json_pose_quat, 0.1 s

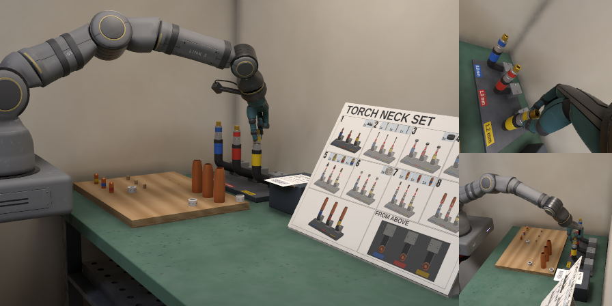R 682 5 160, -1 -3 -100, 86 50 -2, 7, tips 12 24 105, 14 50 106, 6 37 59. Base. Camera -169 -1265 396, 51 84 -18, 86 -52 1
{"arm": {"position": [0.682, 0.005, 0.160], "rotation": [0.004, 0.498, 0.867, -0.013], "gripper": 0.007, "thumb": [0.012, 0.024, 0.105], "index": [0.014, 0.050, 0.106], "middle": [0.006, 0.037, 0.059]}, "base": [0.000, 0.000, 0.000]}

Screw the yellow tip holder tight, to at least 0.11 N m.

{"arm": {"position": [0.682, 0.005, 0.161], "gripper": 0.008, "thumb": [0.014, 0.021, 0.105], "index": [0.013, 0.054, 0.106], "middle": [0.006, 0.037, 0.058]}}
